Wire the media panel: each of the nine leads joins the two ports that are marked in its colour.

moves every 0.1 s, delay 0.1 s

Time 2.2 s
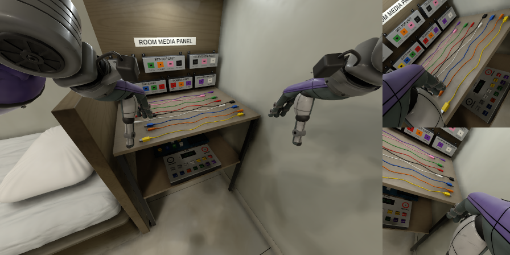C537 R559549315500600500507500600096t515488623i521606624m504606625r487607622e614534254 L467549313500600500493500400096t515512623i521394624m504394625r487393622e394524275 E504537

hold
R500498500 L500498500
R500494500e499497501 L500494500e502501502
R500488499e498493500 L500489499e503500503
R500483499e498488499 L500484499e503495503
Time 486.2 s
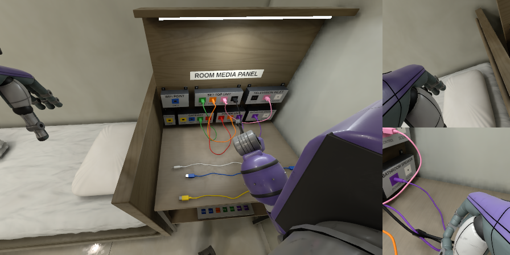C546 R565627341489586549599506513000t518539607i519551609m506545562r490543556e567606246 L419548302500600500545500411096t515512623i521394624m504394625r487393622e385538233 E473546

R497503494501483498500e523490482
R497504494501483497500e522489483
R497503495502483497500e523487484
R496504494502483497500
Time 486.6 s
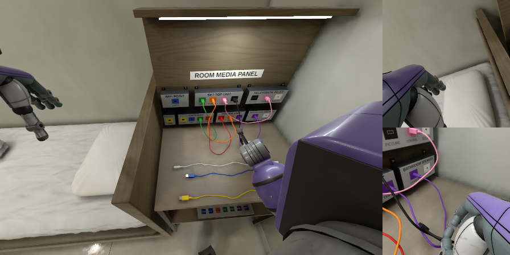C546 R563628339480586547593501536000t518539607i519551609m506545562r490543556e577602239 L419548302500600500545500411096t515512623i521394624m504394625r487393622e385538233 E473546

R497503494501483498500
R497503494501483498500
R497503495501482497500
R497504494502483497500
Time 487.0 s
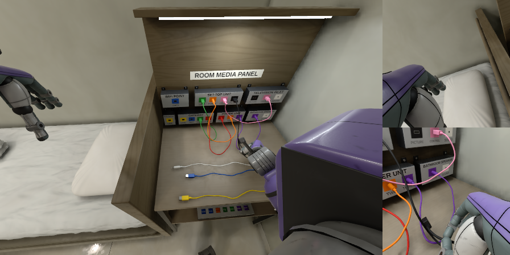C546 R561630336472586542580497560000t518539607i519551609m506545562r490543556e588595232 L419548302500600500545500411096t515512623i521394624m504394625r487393622e385538233 E473546

R497504494502483497500e525479494
R497504495502483498500e525478497
R497504497502482498500e523478500
R497505498502482499500
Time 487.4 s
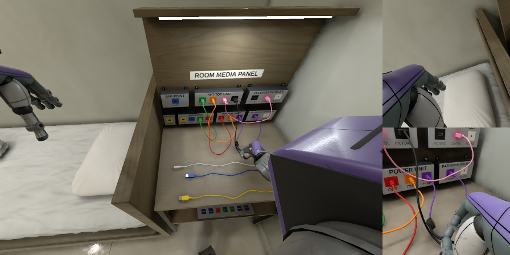C546 R560631334466586538565493575000t518539607i519551609m506545562r490543556e595588230 L419548302500600500545500411096t515512623i521394624m504394625r487393622e385538233 E473546

R497506499502483499500
R497507500503483499500
R497506500503483499500
R497506500503483499500
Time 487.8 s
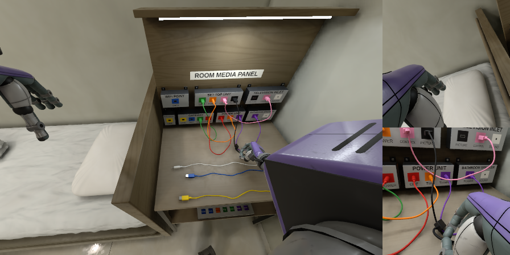C546 R558634333459586532545488589000t518539607i519551609m506545562r490543556e603580232 L419548302500600500545500411096t515512623i521394624m504394625r487393622e385538233 E473546

R497506500503483499500
R497506500503484499500
R497505499502486499500
R498504499501489499500
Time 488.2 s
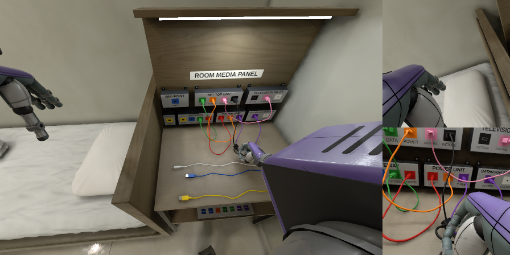C546 R557636333454585525523484596000t518539607i519551609m506545562r490543556e609573237 L419548302500600500545500411096t515512623i521394624m504394625r487393622e385538233 E473546

R499503500501492499500
hold
hold
R500500500500500500500
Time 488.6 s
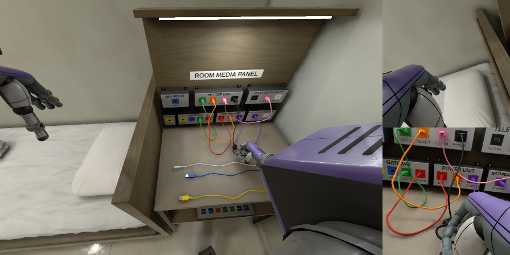C546 R556637333453585522513483598000t518539607i519551609m506545562r490543556e612569241 L419548302500600500545500411096t515512623i521394624m504394625r487393622e385538233 E473546

hold
R500499500
R498494500498499500500
R495489499496498501500
R491485499495497501500
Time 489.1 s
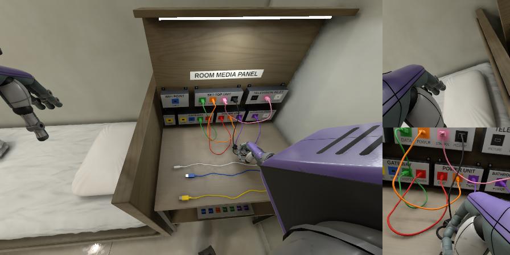C546 R556635333453586520512484598000t518539607i519551609m506545562r490543556e613568242 L419548302500600500545500411096t515512623i521394624m504394625r487393622e385538233 E473546

R487485497494496501500
R483488496495495500500
R481492496496495500500
R483495497496496500500e502490520
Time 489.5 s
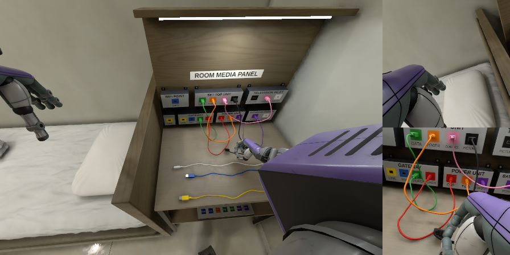C546 R549630331451587510506492599000t518539607i519551609m506545562r490543556e617560250 L419548302500600500545500411096t515512623i521394624m504394625r487393622e385538233 E473546

R486496498497496500500
R492499499
R497500499
hold
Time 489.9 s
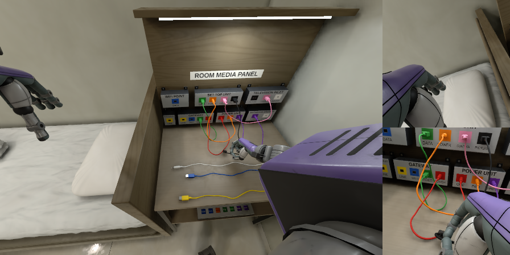C546 R545629330451587506503495600000t518539607i519551609m506545562r490543556e617558255 L419548302500600500545500411096t515512623i521394624m504394625r487393622e385538233 E473546

hold
hold
R502505497501503500500
R504510492502507500500
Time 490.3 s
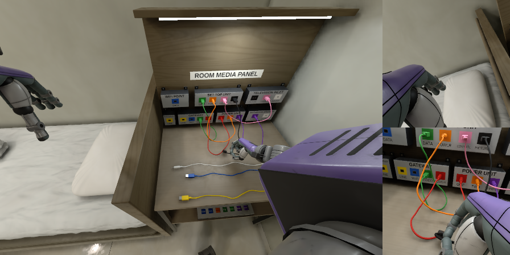C546 R546630330451587507504494600000t518539607i519551609m506545562r490543556e617559253 L419548302500600500545500411096t515512623i521394624m504394625r487393622e385538232 E473546

R505514488503509500500
R506516488504510500500
R509517491503510500500
R511516494502511500500
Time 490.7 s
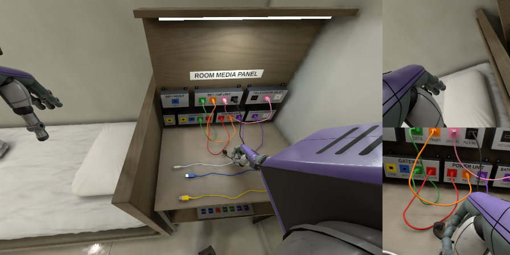C546 R548635326452586516516490598000t518539607i519551609m506545562r490543556e613568242 L419548302500600500545500411096t515512623i521394624m504394625r487393622e385538233 E473546

R513515496500511500500
R514515497500511500500
R517513501500510500500
R519510503499509500500
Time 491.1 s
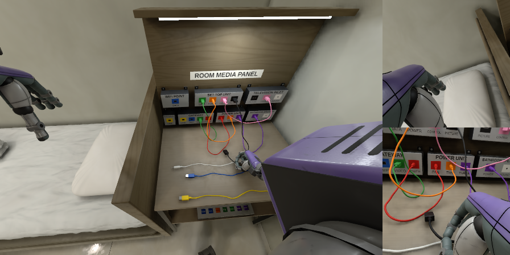C546 R553641325455586524531490595000t518539607i519551609m506545562r490543556e606576231 L419548302500600500545500411096t515512623i521394624m504394625r487393622e385538233 E473546

R518506505499507500500
R515503506499506500500e502499502
R510502504e503498503
Re501499502
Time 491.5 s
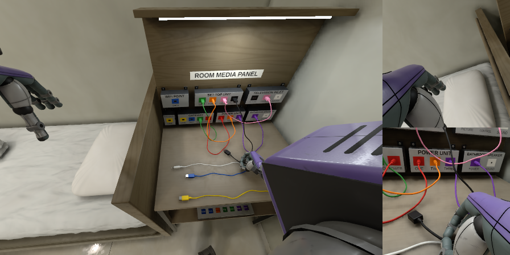C546 R561643327457586527540491591000t518539607i519551609m506545562r490543556e604578229 L419548302500600500545500411096t515512623i521394624m504394625r487393622e385538233 E473546

hold
hold
hold
hold
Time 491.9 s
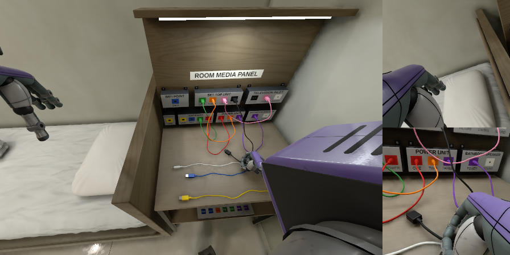C546 R561644327458586527540491591000t518539607i519551609m506545562r490543556e604578229 L419548302500600500545500411096t515512623i521394624m504394625r487393622e385538233 E473546

Rt501512493
Rt501506495i502495494m500500502r500499502
Rt500496499i499507498m500499507r500497506
Rt499488501i498516499m500500508r500499507
Rt499485501i497517500m500500506r500499506
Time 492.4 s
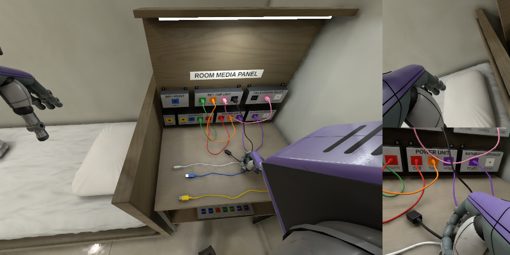C546 R561644327457586527540491591000t518538606i520554607m506544567r490541560e604578229 L419548302500600500545500411096t515512623i521394624m504394625r487393622e385538233 E473546

Rt499489501i498511501m500500502r500499505
Rt500496499m500499504
hold
hold
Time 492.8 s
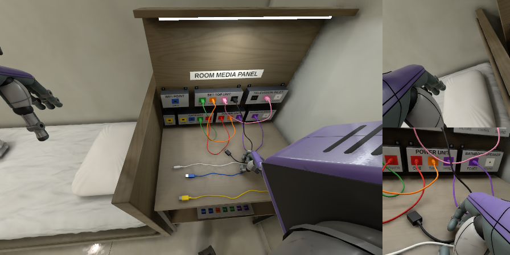C546 R561644327457586527540491591016t517525607i517569608m506544571r490540565e604578229 L419548302500600500545500411096t515512623i521394624m504394625r487393622e385538233 E473546

hold
R500499500
R500494500
R499489501500501500500
R496490502499505499500
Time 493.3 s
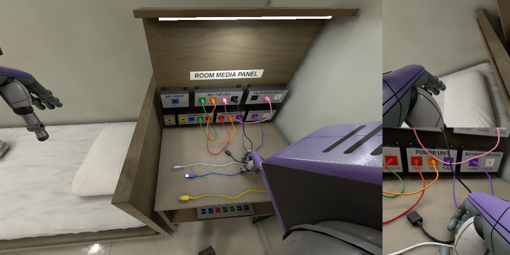C546 R561643327457586527540491591016t517525606i517569608m506543574r490540566e605578229 L419548302500600500545500411096t515512623i521394624m504394625r487393622e385538233 E473546

R492495503497511498500
R489499505497515498500
R487500506497516497500
R487500506496516497500
